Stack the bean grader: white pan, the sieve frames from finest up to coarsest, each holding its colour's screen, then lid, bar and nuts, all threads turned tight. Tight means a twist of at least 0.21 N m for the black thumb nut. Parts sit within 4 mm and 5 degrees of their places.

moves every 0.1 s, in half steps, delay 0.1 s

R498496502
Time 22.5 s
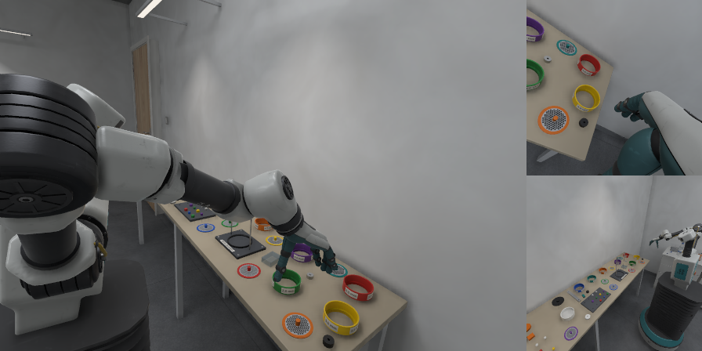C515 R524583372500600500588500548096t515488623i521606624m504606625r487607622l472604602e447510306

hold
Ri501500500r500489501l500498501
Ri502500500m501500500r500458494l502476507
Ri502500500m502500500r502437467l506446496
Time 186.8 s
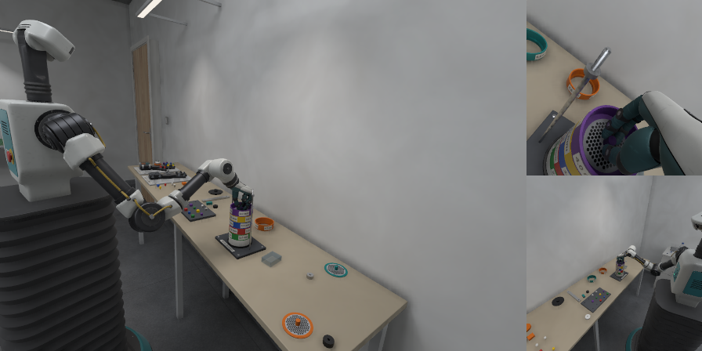C515 R482605509502600503580496560006t515535624i525555626m506556625r490543556l478541551e408591443

R498470502t500496500i500504500m500504500
R498454502t500490500i500514499m500511500r500499502l500499501
R498446502t500479500i500524499m500523500r500498506l501497503
R501452504500504500500t500471500i500527499m500529500r500499504l500498505
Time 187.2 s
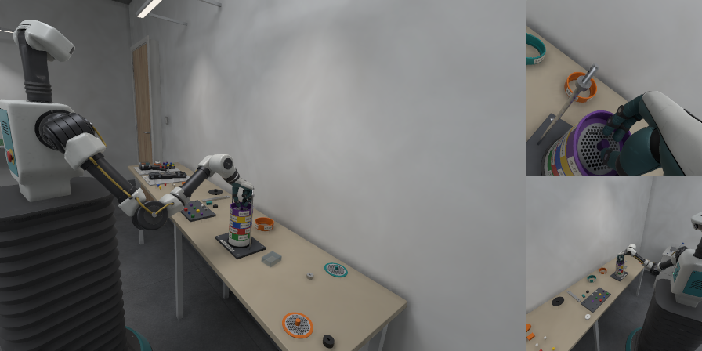C515 R482599509502600503580496560021t514528624i525564626m506563625r490542557l478541551e410590444

R507466507498506502500t501469500i499534500m500532501r500499503
R516482516498510502500t501476499i499528499m501528500r500499505l500500502
R527492526498516502500t501484498l501500502
R530494529496518501500t500493498r500500504
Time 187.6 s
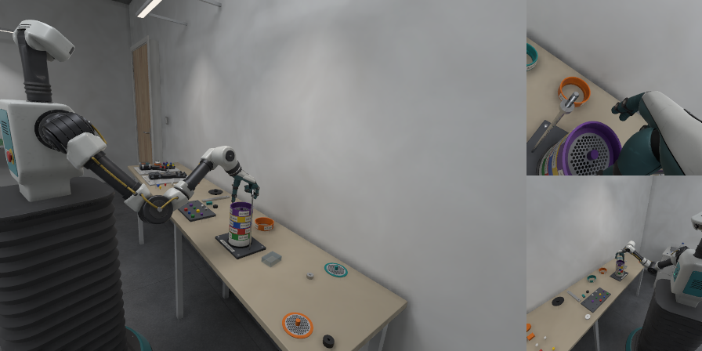C515 R486594512501600502584498554096t515491624i524604625m506604626r490540564l478539556e412586453

R528492528496518501500l500500502
R519492521498512502500l500500502
hold
Rl500500502
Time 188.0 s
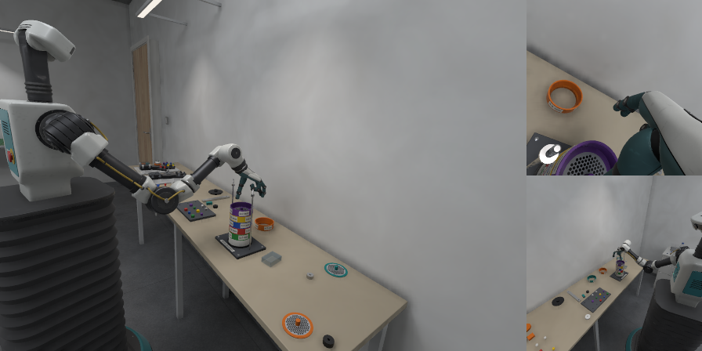C515 R491593516499600500589501546096t515488623i524606624m507606626r490540566l479539559e413582462

hold
hold
R498496500
hold
hold
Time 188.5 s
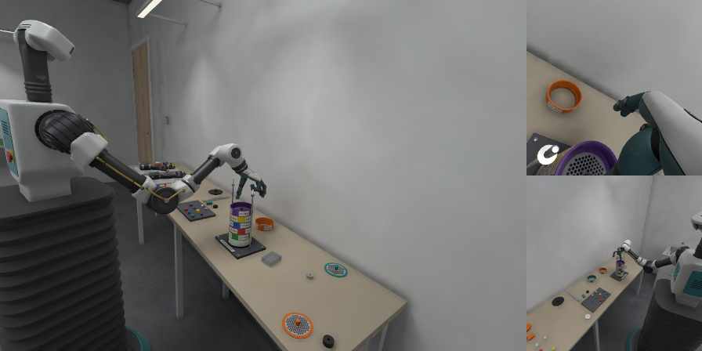C515 R491593516500600500589500546096t515488623i524606624m507606626r490540566l478539560e413583462

B502501500
B507502500
B516504500
B525507500
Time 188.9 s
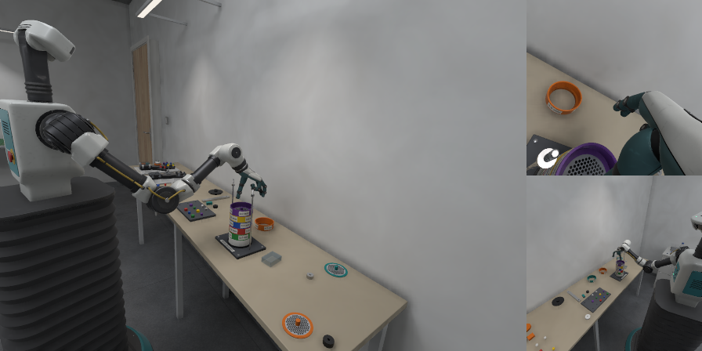C515 R491593517500600500589500546096t515488623i524606624m507606626r490540566l478539560e414582463

B533510500
B539512500
B542512500
B542512500
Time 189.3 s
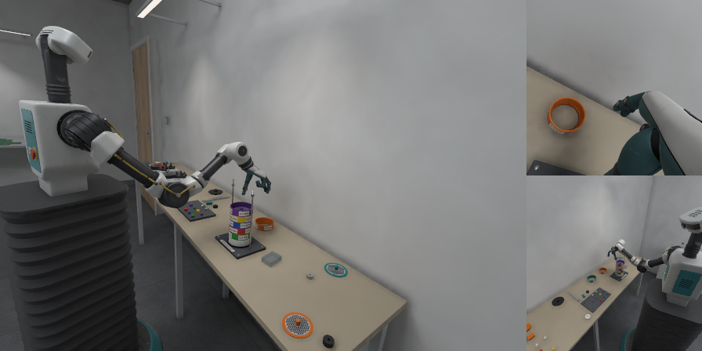C515 R498593535500600500589500546096t515488623i524606624m507606626r490540566l478539560e420582481

B542513500
B540512500
B535510500
B529508500
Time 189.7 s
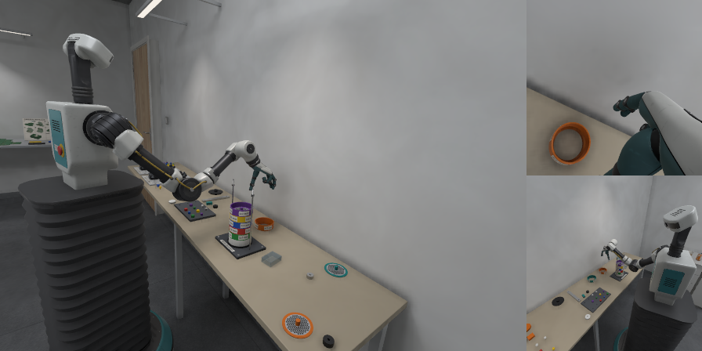C515 R504593550500600500589500546096t515488623i524606624m507606626r490540566l478539560e426583494

B521506500
B512504500
hold
hold
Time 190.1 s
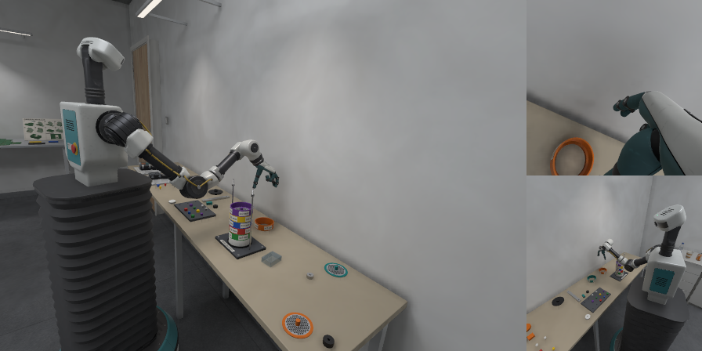C515 R508593558500600500589500546096t515488623i524606624m507606626r490540566l478539560e430583503

hold
hold
hold
hold
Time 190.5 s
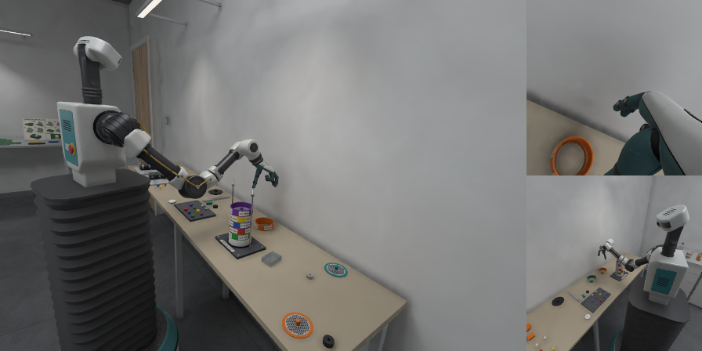C515 R507593557500600500589500546096t515488623i524606624m507606626r490540566l478539560e430583503

hold
hold
hold
hold
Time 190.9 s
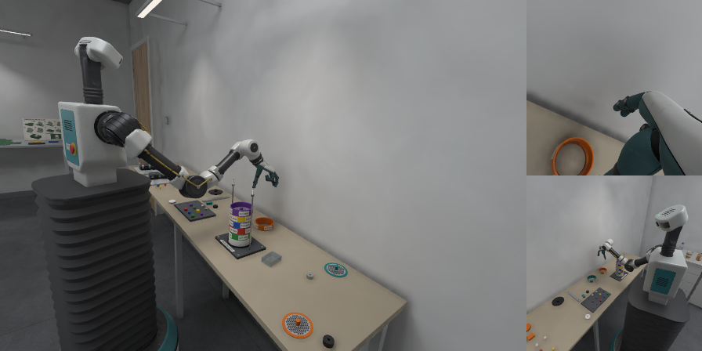C515 R507593557500600500589500546096t515488623i524606624m507606626r490540566l478539560e430582503

hold
hold
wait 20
R498514498500506500500
R501538496500512500500
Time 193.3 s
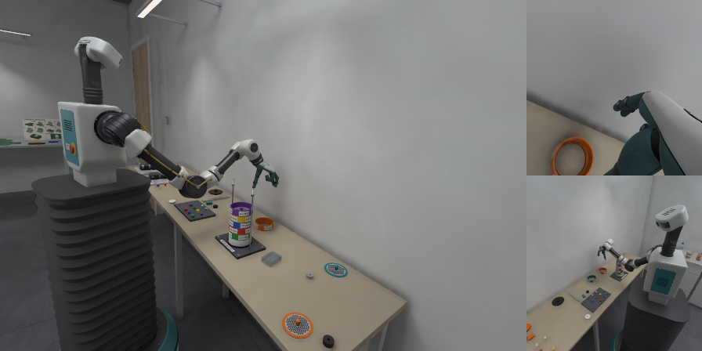C515 R507593557500600500589500546096t515488623i524606624m507606626r490540566l478539560e429583503

R503566494500520500500
R505578495500524498500
R505592493500528500500
R505592493500528498500
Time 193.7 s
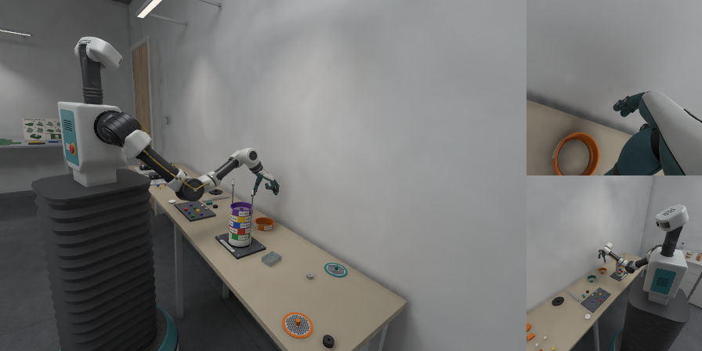C515 R509608556500600500595500532096t515488623i524606624m507606626r490540566l478539560e424587503

R505592493500528498500
R505586493500524498500
R503568494498518500500
R498548498
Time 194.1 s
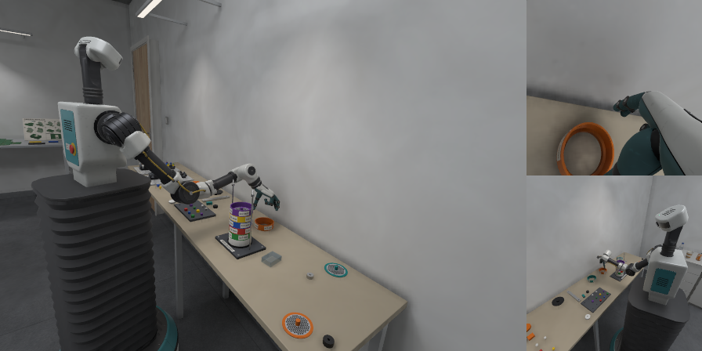C515 R510625555500600500599500516096t515488623i524606624m507606626r490540566l478539560e421589504

R498520500500504498500
hold
hold
R498496500
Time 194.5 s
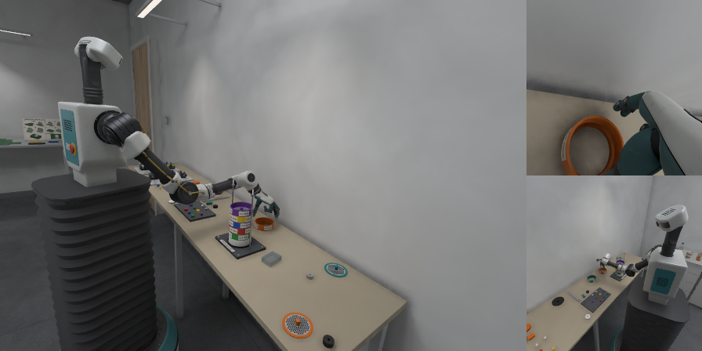C515 R510632554500600500599500511096t515488623i524606624m507606626r490540566l478539560e420590505

hold
hold
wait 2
Rt500496499i498506498m497506499
Rt501495498
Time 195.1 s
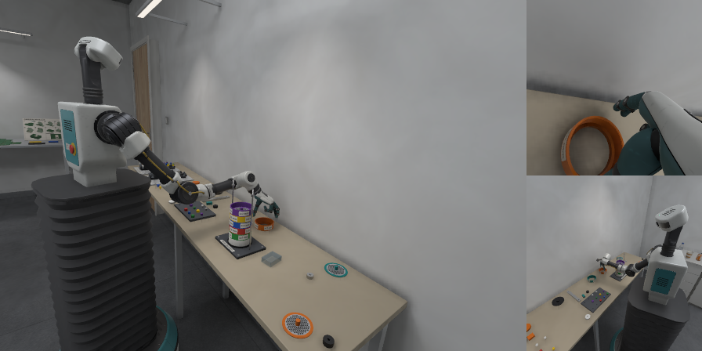C515 R511632554500600500599500511096t515488623i524606624m506606626r490540566l478539560e420590505

Rt500495498i499506498m498505499
Rt500497499i500505498m500502500
hold
Rm500501500
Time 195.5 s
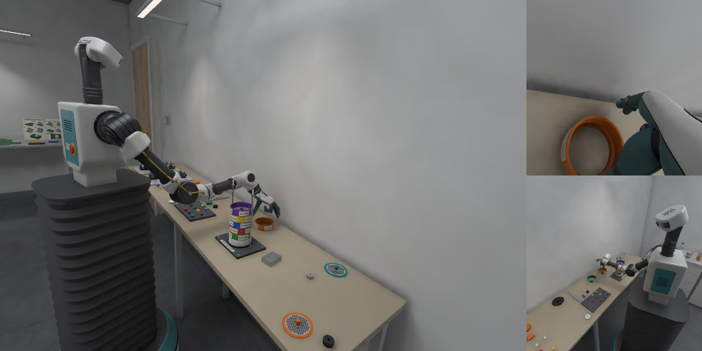C515 R511632554500600500599500511096t515482621i522614621m504613625r490540566l478539560e420590505

hold
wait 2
R496508499
R496524499
R496538499
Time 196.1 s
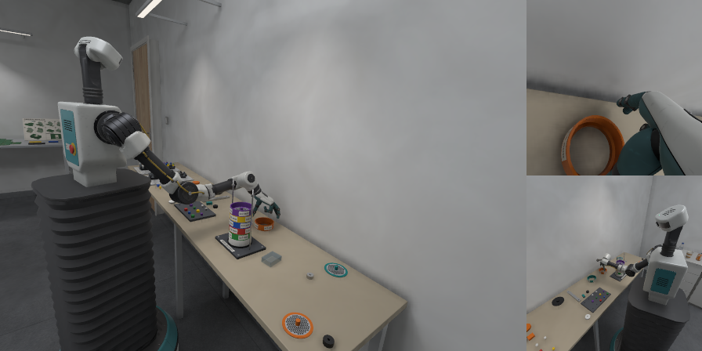C515 R510634554500600500599500511096t515482621i522615620m504613625r490540566l478539560e420590505

R496542499
R496536499
R498524500
R498508500
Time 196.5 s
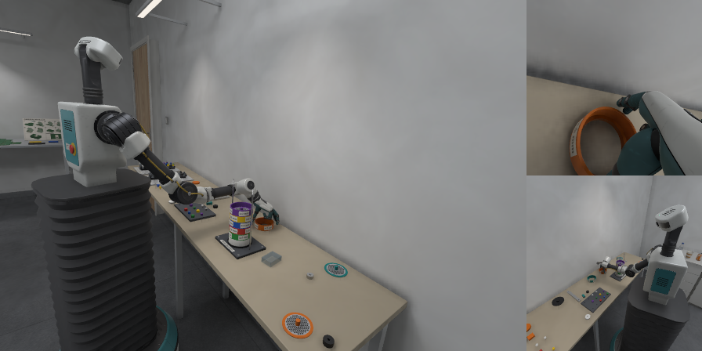C515 R510643554500600500599500511096t515481621i522615620m504613625r490540566l478539560e419590506

R498500500
hold
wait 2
Rt500511504i501487505m502488501
hold
